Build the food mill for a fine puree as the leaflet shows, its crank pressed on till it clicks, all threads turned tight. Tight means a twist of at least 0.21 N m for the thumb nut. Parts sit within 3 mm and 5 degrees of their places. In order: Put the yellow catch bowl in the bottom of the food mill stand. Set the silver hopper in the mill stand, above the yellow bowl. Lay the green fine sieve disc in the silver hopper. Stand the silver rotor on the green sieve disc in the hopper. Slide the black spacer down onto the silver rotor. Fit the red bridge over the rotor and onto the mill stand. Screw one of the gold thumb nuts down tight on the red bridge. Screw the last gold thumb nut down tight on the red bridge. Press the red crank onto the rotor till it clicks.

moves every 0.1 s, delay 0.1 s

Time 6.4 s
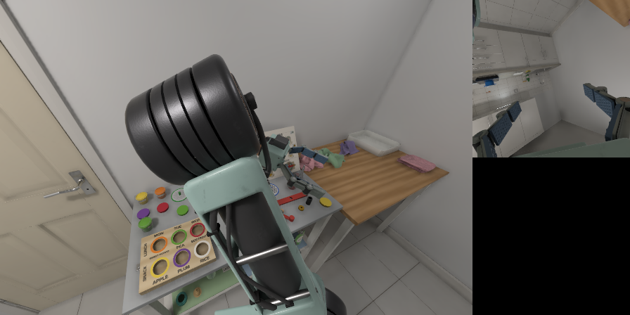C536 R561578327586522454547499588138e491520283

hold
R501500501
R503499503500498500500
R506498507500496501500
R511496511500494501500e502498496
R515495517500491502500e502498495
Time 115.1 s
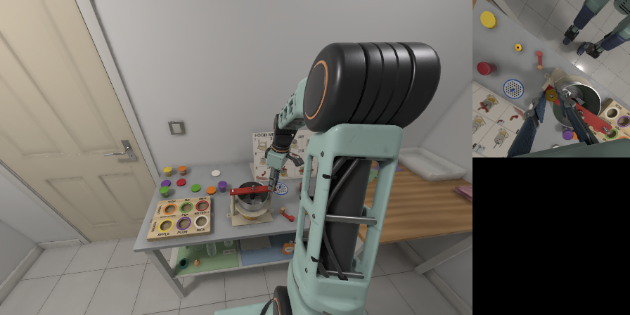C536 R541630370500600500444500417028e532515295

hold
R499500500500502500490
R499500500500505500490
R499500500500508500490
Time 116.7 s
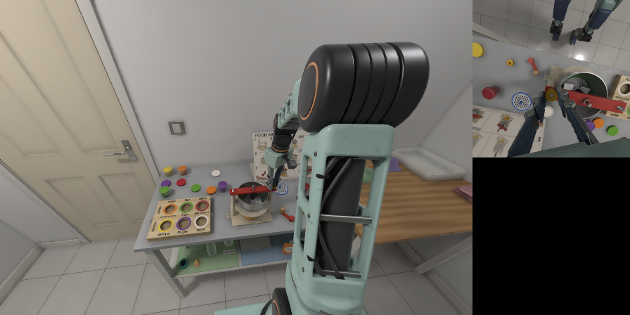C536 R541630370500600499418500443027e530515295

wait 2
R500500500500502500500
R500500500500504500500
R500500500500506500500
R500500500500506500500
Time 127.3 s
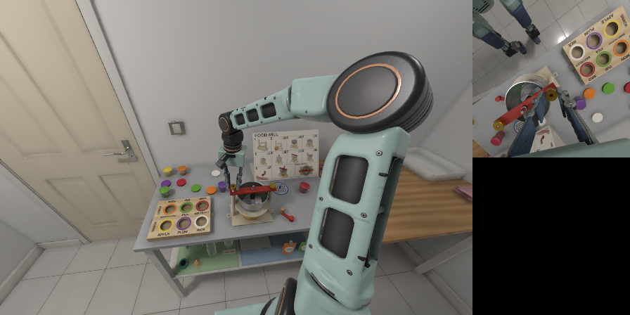C536 R497625365500600500402500522028e545520301

R500503500
R500504500
R500504500
R500505500
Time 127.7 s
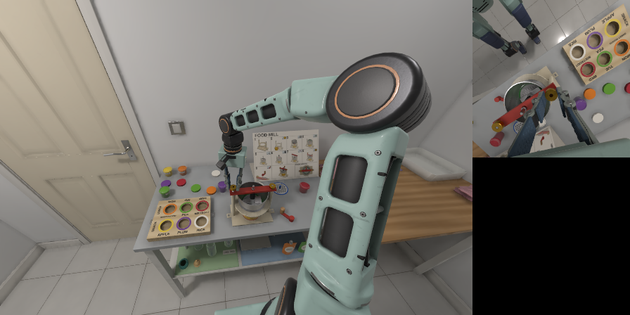C536 R497626365500600500402500522028e545520301

R501505500
R501504500
R501503500
hold
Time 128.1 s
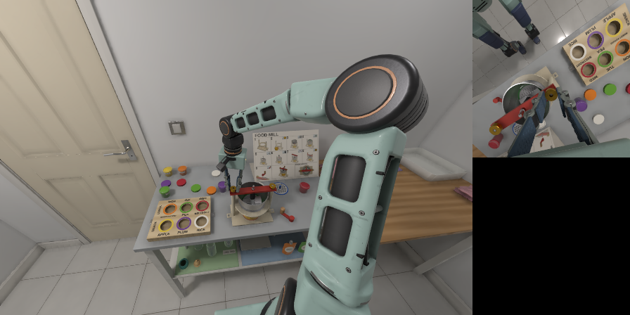C536 R497628365500600500402500522028e546521302

R501500500
hold
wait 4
R501500500500523500507
R501500500500546500500
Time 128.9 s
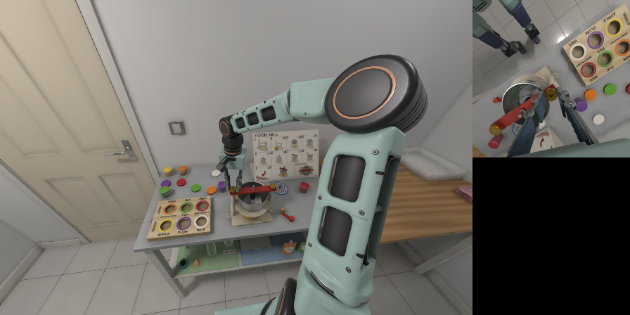C536 R497628365499600500403499525028e546521302

R501500500500555500500
R501500500500555499500
R500500500499555499500
R500500499499554500500
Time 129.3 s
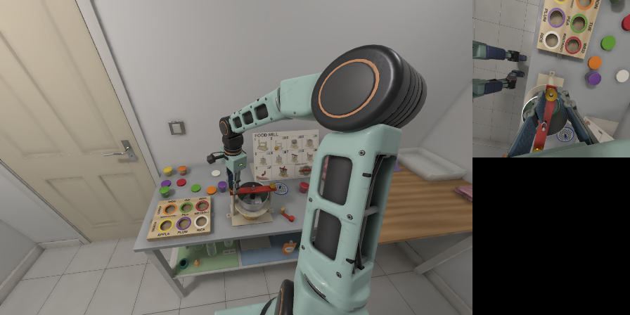C536 R497628365500600500452500588028e539518299

R500500499500555500500
R500500499500555499500
R499500500499554499500
R499500500500555500500
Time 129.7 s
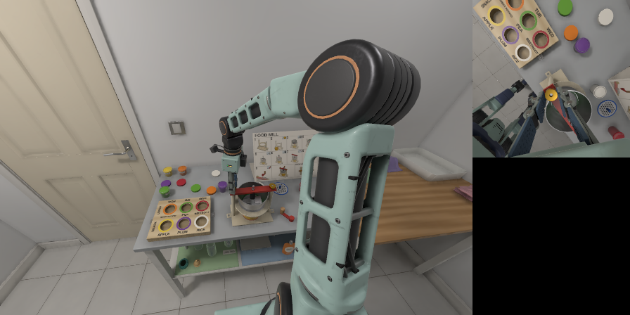C536 R497628365500600500532500595028e533516297

R499500500500555500500
R499500500500554500500
R499500500500554500500
R499500500500555500500
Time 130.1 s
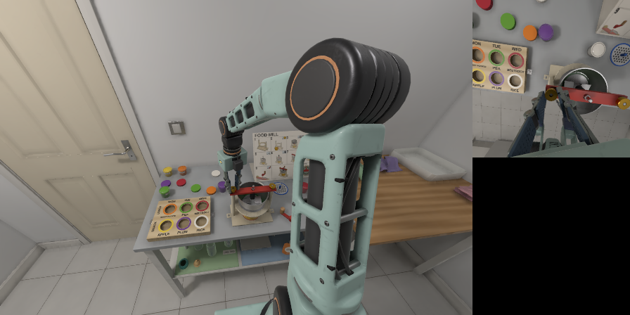C536 R497628365500600500592500540028e529516295

R499500501500555500500
R499500501500554500500e496500499
R499500501500555500500
R499500501500555500500
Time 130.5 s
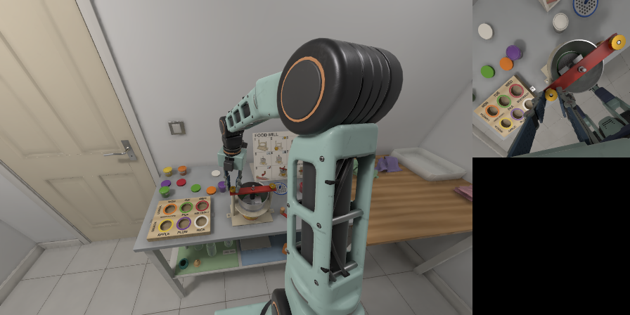C536 R497628365500600499592499460028e525515295

R499500501500555500500
R499500502500555500500
R499500502500554500500
R499500502501555500500
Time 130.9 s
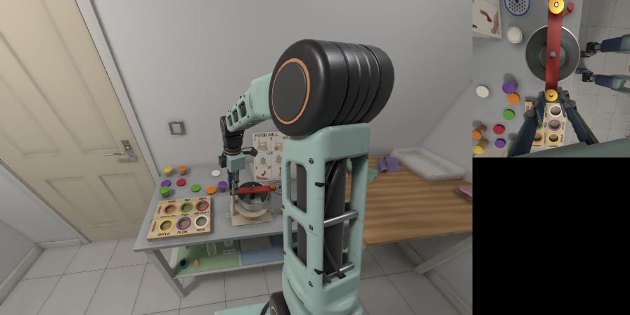C536 R497628366500600499532499405028e522515294

R500500502501555500500
R500500502500551500500
R500500502500532500500
hold
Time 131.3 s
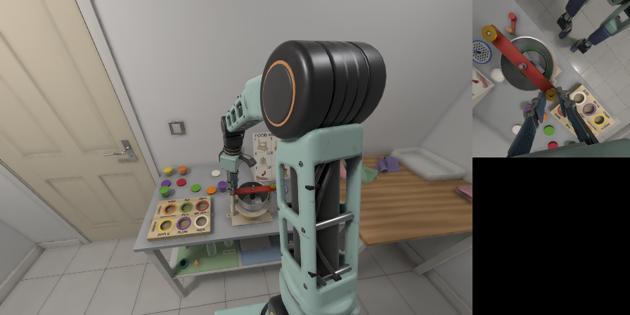C536 R497629366500600499458499409028e520515293

hold
hold
R500500501501476500510
R500499501501452500508
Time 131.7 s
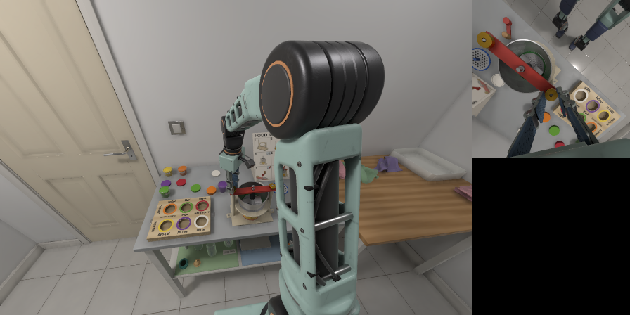C536 R497629366500600499458499409028e519515293

R501499500500442500500
R500499500500442500500
R500500500500443500500e510500503
R500500500500443500500
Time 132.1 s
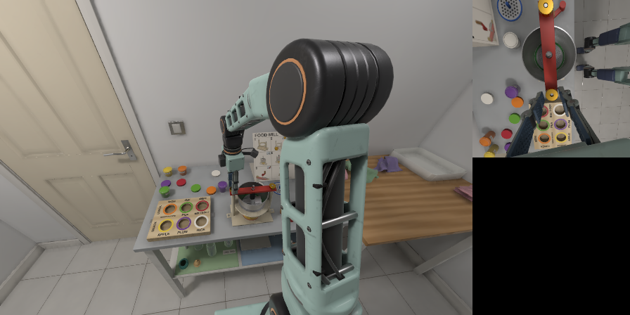C536 R497628366500600500541500409036e522515293

R501500500500443500500
R500500499500443500500
R500500499500442500500
R500500500500442500500
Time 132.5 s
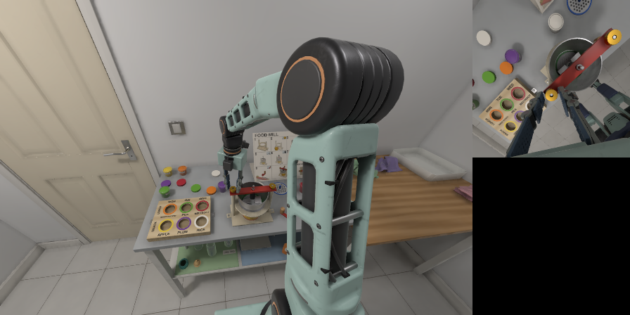C536 R497628365500600500596500472036e525515294

R501500500500442500500
R500500500500443500500
R500500500500442500500
R500500500500442500500e513503505
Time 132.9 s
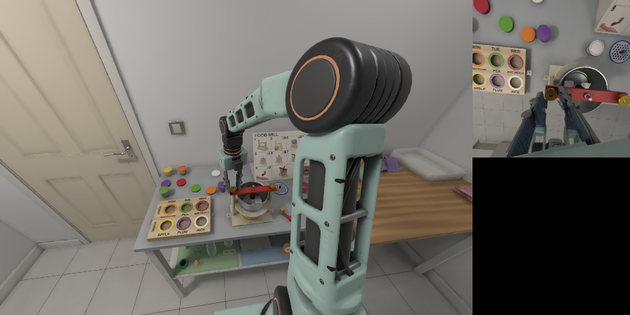C536 R497628365500600500583500555036e529516295

R500500500500443500500
R501500501500443500500
R500501500500443500500
R500500500500443500500
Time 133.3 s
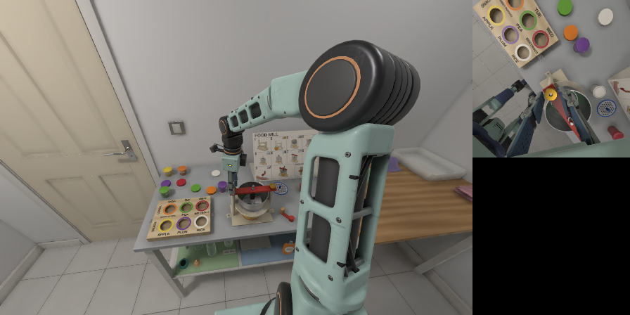C536 R497628366500600500511500599036e534517297

R500500500500443500500
R500500500500442500500
R500500500500443500500
R500500500500442500500
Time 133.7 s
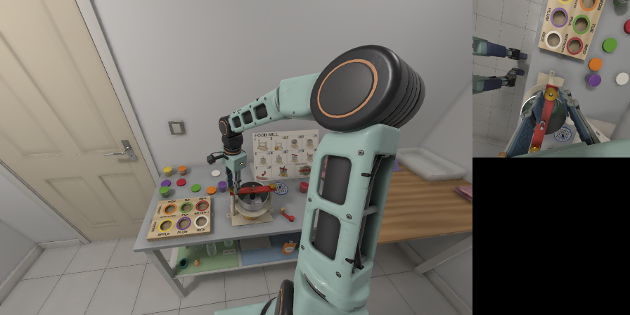C536 R497628365500600500431500573036e539518299

R500500500500443500500e520508510
R500500500500451500489
R501501501500493500500
R500501500500535500500
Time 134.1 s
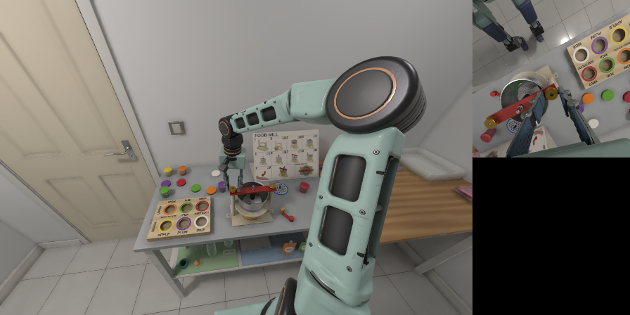C536 R497628365500600500400500509033e546521303

R500500500500556500500
R500500500500559500500
R500499500500560500500
R500499500500560500500
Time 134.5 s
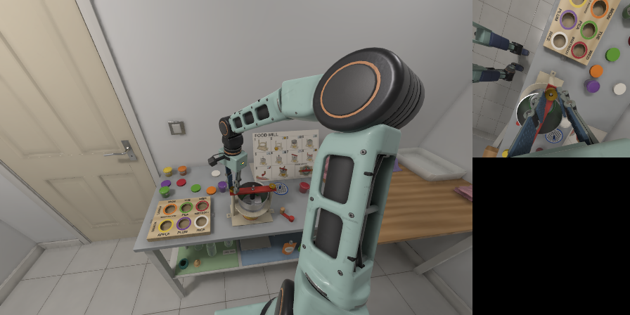C536 R497629365500600500438500578028e540519300

R500499500500558500500
R500499501500559500500
R499499501500559500500
R499500501500560500500
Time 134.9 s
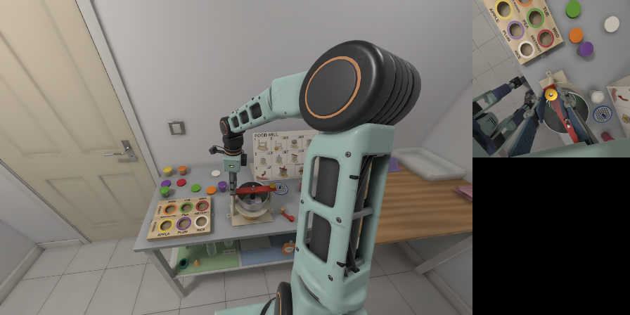C536 R497629365500600500522500598028e534517297

R499500501500560500500
R500500501499559500500
R500500502499559500500
R500500502500558500500
